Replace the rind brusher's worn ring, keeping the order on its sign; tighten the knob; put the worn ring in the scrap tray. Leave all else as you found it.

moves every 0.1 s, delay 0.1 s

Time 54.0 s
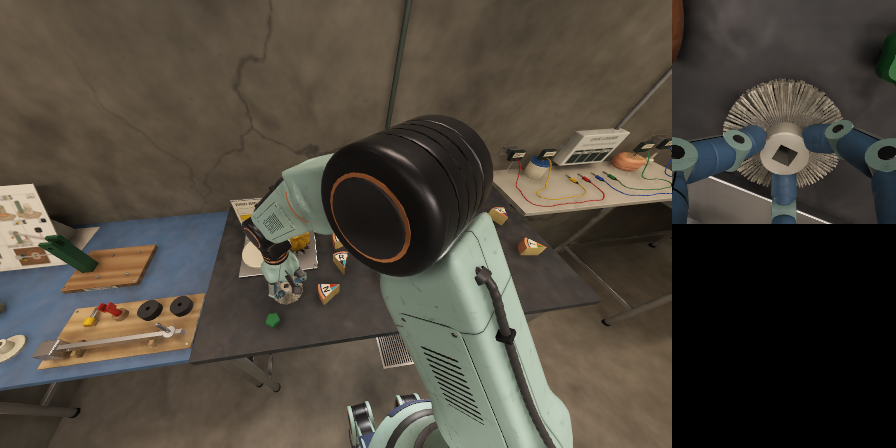C547 R465648329500600500401500490027t500478646i519511646m482510646e514528287

hold
Rt500514494i481489490m519489490
R499499500t500505498i493496497m507496497
Rt500499500i501501500m499501500
Rt500497500i503502500m498502500
Rt500495500i504502500m496502500
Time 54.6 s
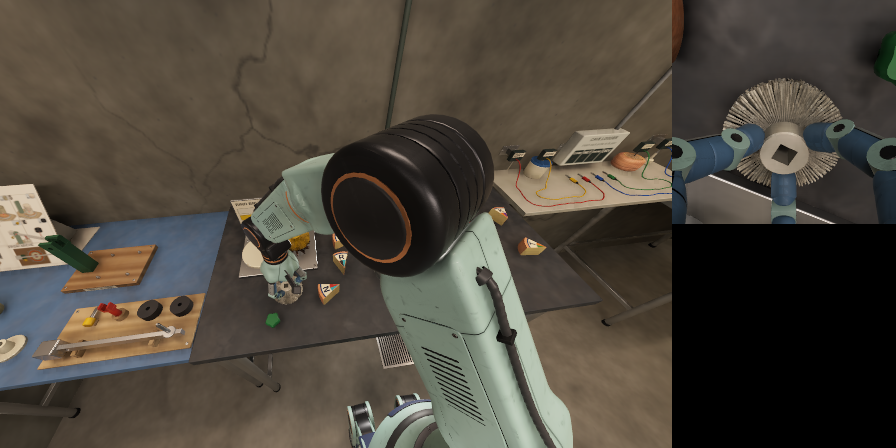C547 R465648329500600500401500490032t500476646i521512647m480512647e514528287

Rt500488500i510506500m488507499
Rt500491500i508505500m490506499
Rm493504500
R500494500i502501500
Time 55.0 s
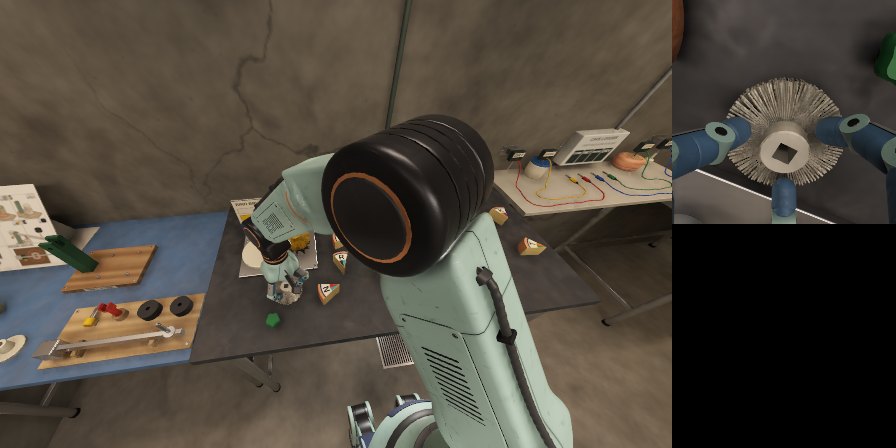C547 R465647329500600500401500490051t500466646i529517647m471517646e514528287

R500484500
R500471500
R500461501t500500501
R501455505
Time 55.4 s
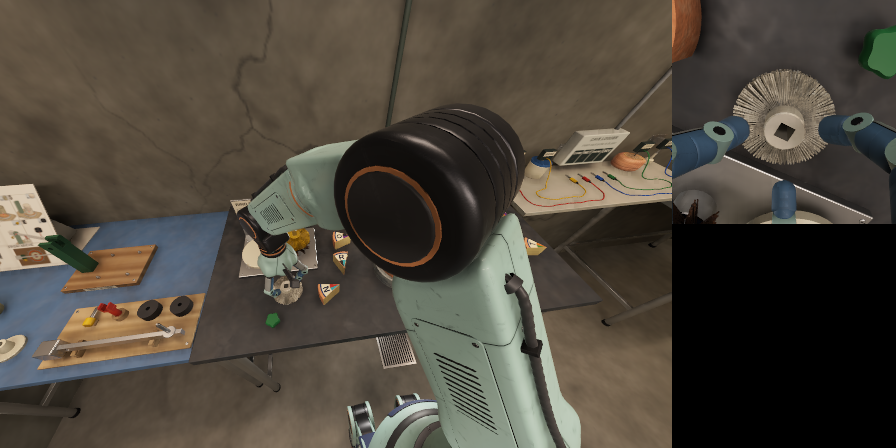C547 R465636330500600500401500490053t500466646i530517646m470517647e518524283

R501452509
R502454515
R503459523
R504467534
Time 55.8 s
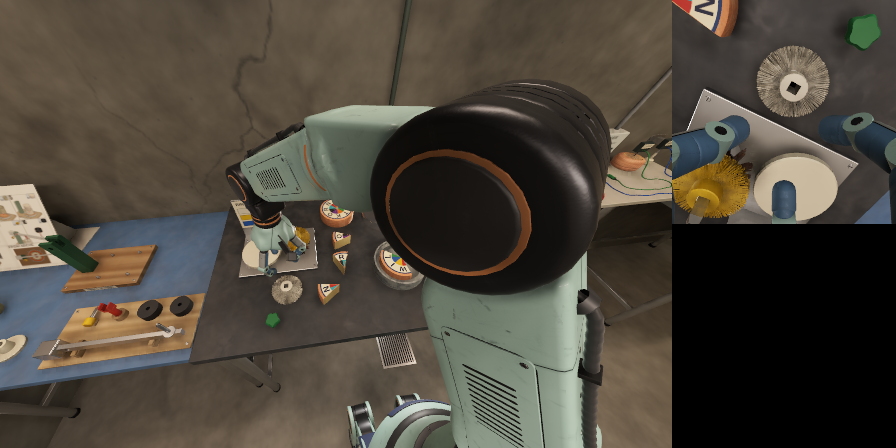C547 R466618335500600500401500490053t500466647i530517646m470517647e522520280

R505479542
R506488547
R506495548
R505507541
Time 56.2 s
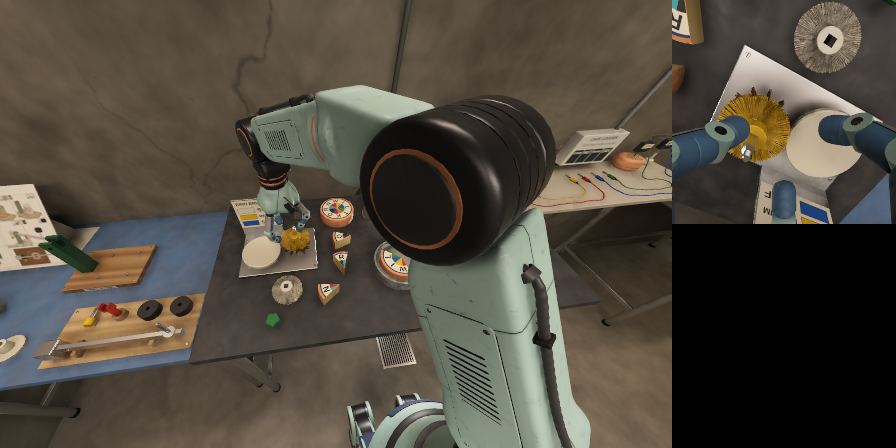C547 R468609355500600500401500490053t500466647i530517646m470517647e520527290

R504524527
R502530513
R501525505
R500515500
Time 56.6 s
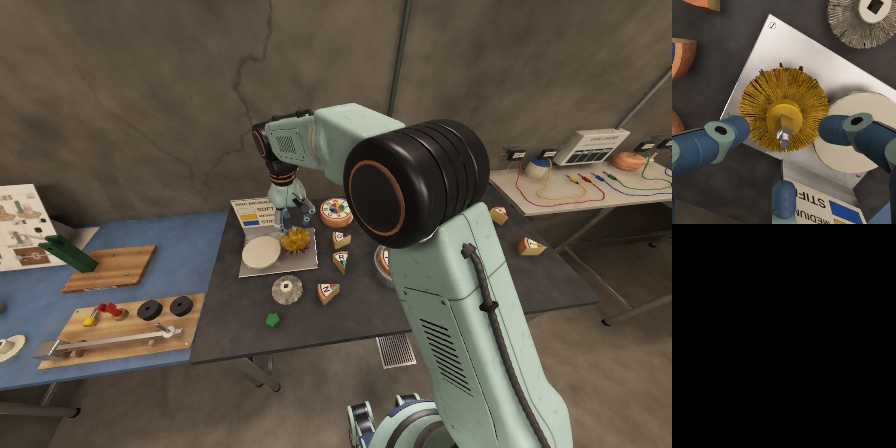C547 R469618363500600500401500490053t500466647i530517646m470517647e518532296

R500506499
hold
hold
R500510500t500506500i496498500m504497500
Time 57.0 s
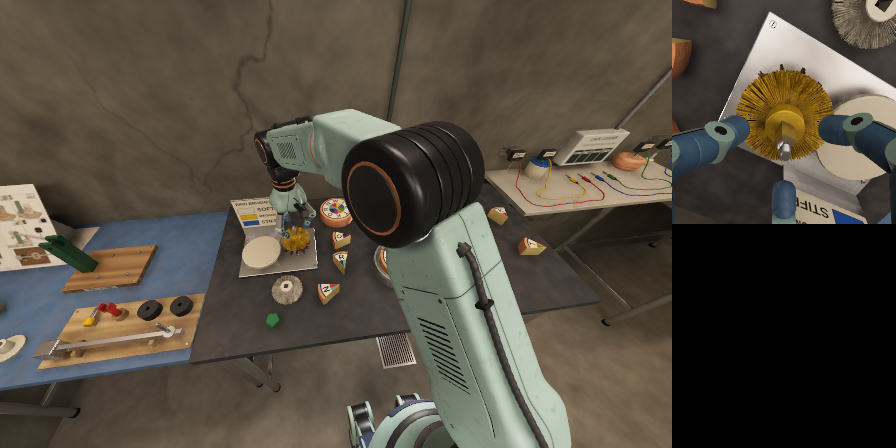C547 R469621363500600500401500490053t500466647i530517646m470517647e518533296

R500519500
R500522500t500506500i496498500m505497500
R500518500t500506500i496498500m505498500
R500511499t500506500i496498500m505498500
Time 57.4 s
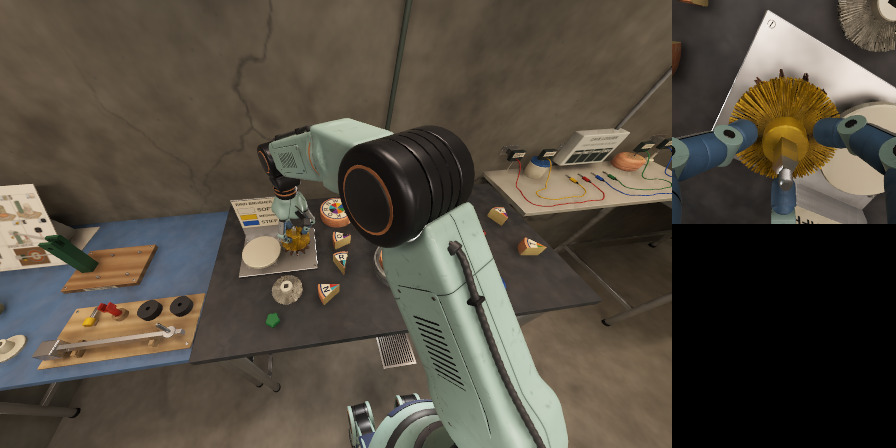C547 R469629363500600500401500490041t500473647i526515646m475514647e517535298

Rt500506500i496498500m505498500
Rt500506500i496498500m505497500
Rt500506500i496498500m504497500
Rt500501499i496498500m500499499
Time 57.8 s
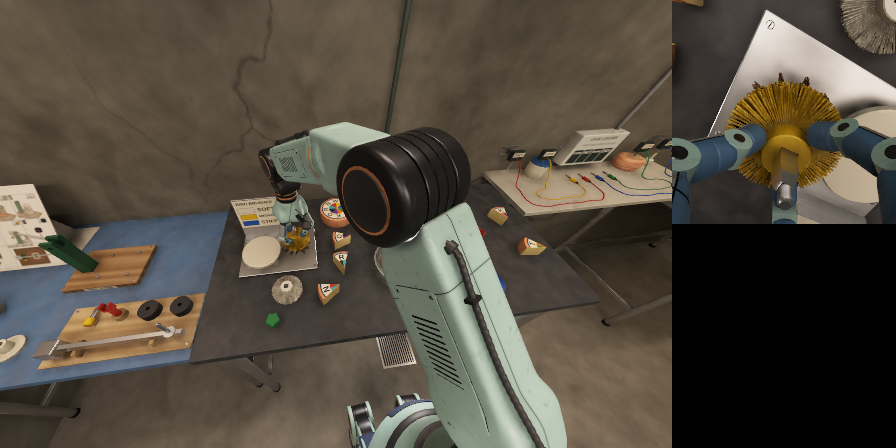C547 R469630363500600500401500490031t500478648i521513647m479513647e517535298

Ri496497500m500500499
Rt500509496i493496497m509494496
Rt500519492i482489490m522487489
Rt500524489i476486485m528484484
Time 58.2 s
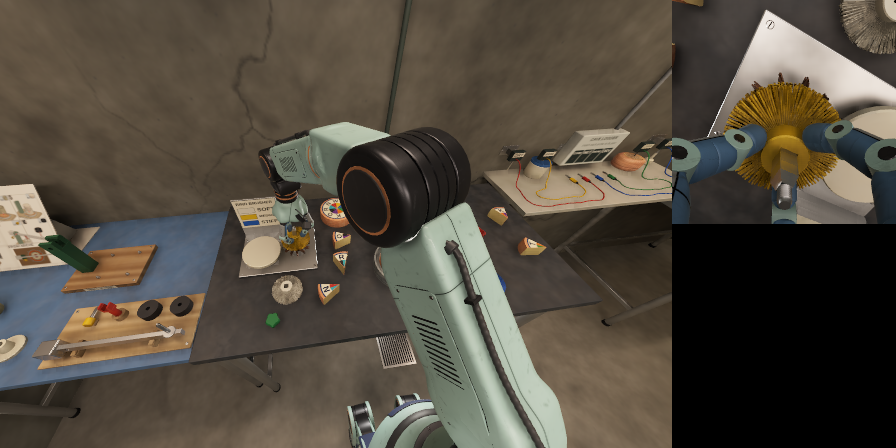C547 R469630363500600500401500490028t500479647i519511646m480512646e517535298

hold
Rm526483485
R499500500
R499498500m525483485
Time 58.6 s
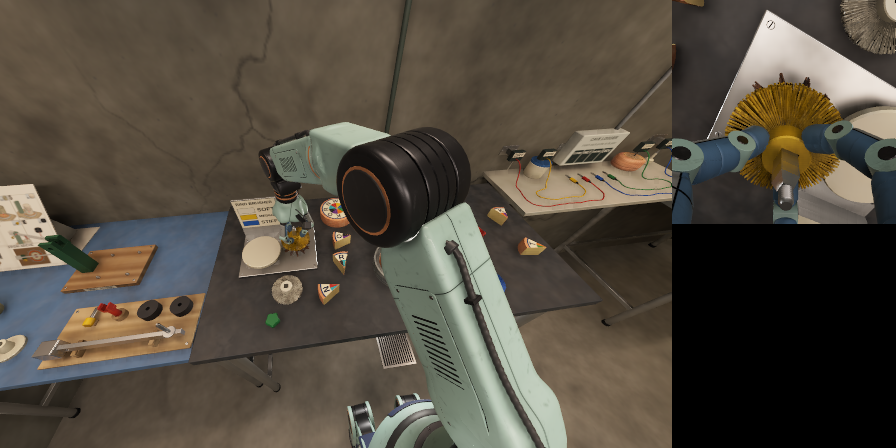C547 R469630363500600500401500490027t500480647i519511646m481513646e517535298

R499489500
R499477500t500525487i474485483m528481481
R499463500t500527485i471484480m531480478
R498454499t500530483i468482477m534478475
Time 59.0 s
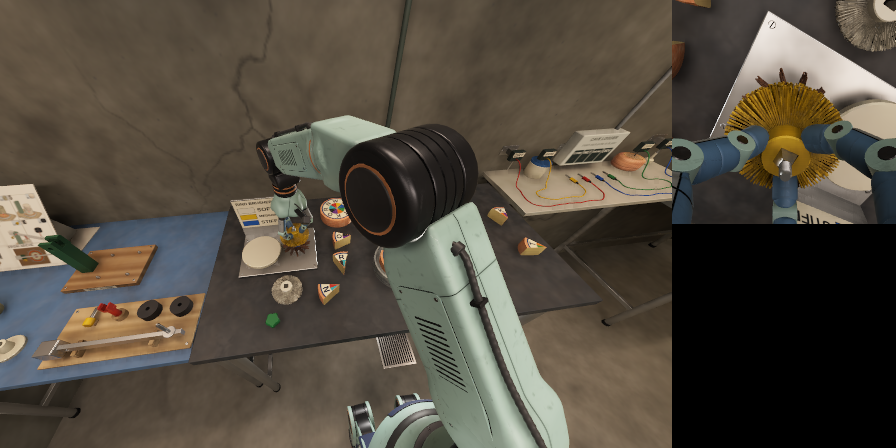C547 R469623363500600500401500490027t500480647i519511646m480512646e517534297

R493454492
R487460483t500527485i471483480m531479478
R479479471t500528484i470482479m533478476
R471495462t500529483i469482477m534477474
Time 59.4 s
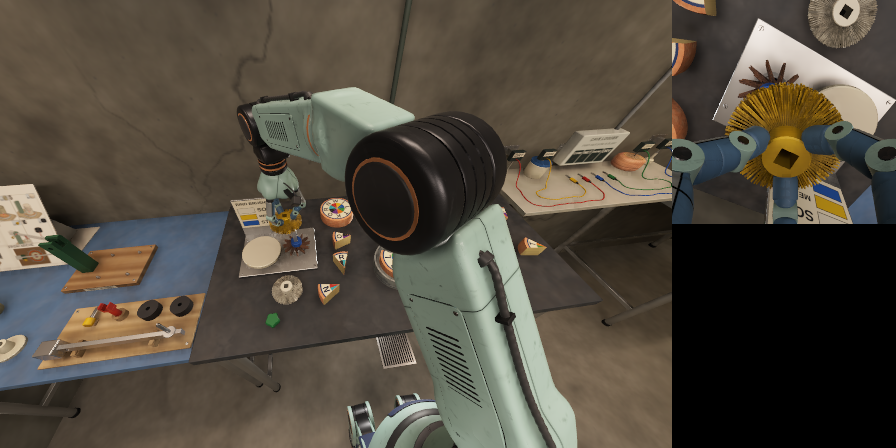C547 R464605356500600500401500490027t500481647i518511646m480512646e518528290

R468504458
R468507457t500524487i474485483m528480481
R471512460t500522489i476486485m527481483
R472517462t500525486i473484482m530479479
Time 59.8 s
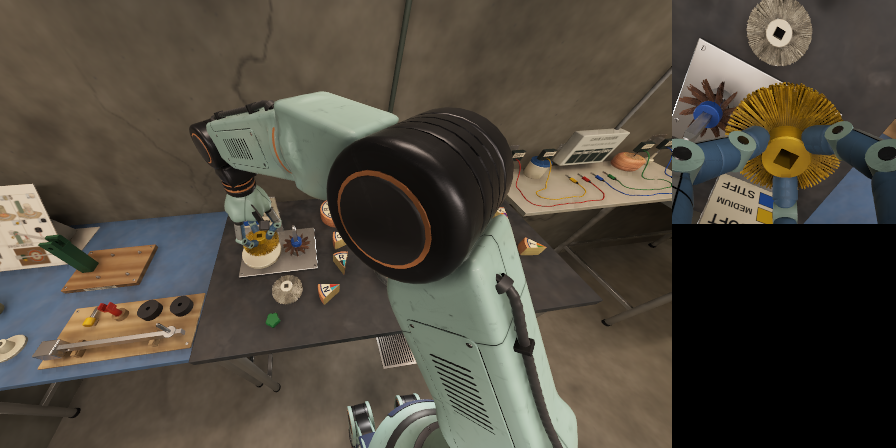C547 R452607340500600501401500490027t500481647i518511646m480512647e515526284

R475526467t500524487i474485483m529480481
R480533473t500522489i477486486m526482484
R486539480t500524487i474485483m528480481
R490542486t500527485i471483480m531479477
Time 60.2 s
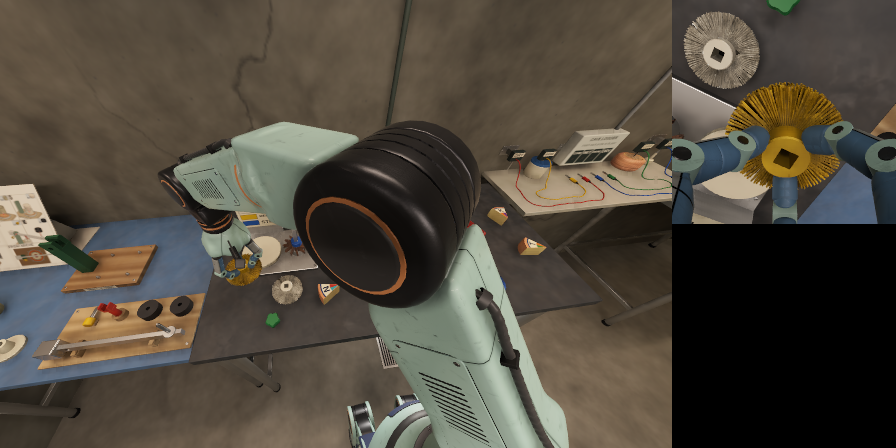C547 R441622326500600500401500490027t500481647i518511646m480512647e508528281

R495543493t500529483i469482477m534477474
R497542497
R499539498
R500531499
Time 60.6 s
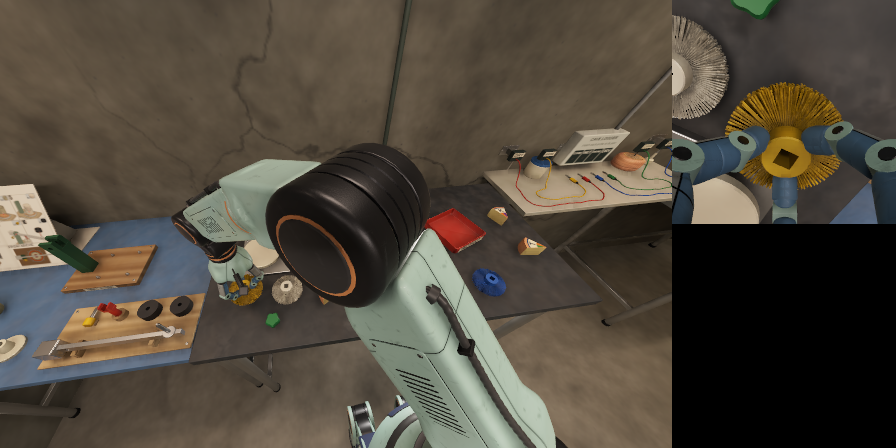C547 R439639323500600500401500490027t500481647i518511645m480512647e503532283

R501524500
R500514500t500526486i472483481m531478478
R500507500t500521490i478487487m525481484
R500502500
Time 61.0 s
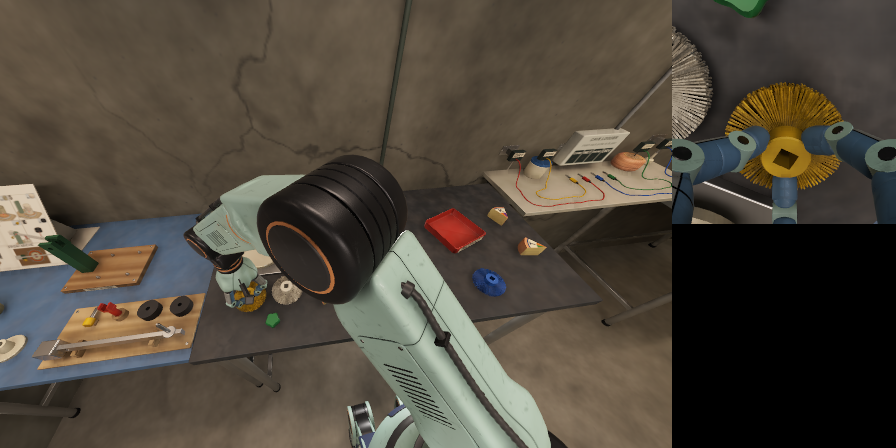C547 R439648323500600500401500490027t500480647i518511645m480512647e500537285

hold
Rt499522489
Rt500517492i483490491m520486489
Rt500506498i494496498m507495497
R500499500t500499500i501500500m499500500
